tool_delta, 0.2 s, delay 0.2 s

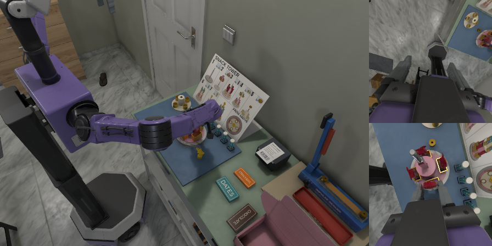R 61 903 755, -20 90 39, 90 2 43, 38. L -371 513 1157, 0 100 0, 67 0 -74, 94. Base. Camera 1056, 0 76 65, 100 0 0

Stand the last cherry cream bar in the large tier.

R498505503506508485462 L500500500 B500500500
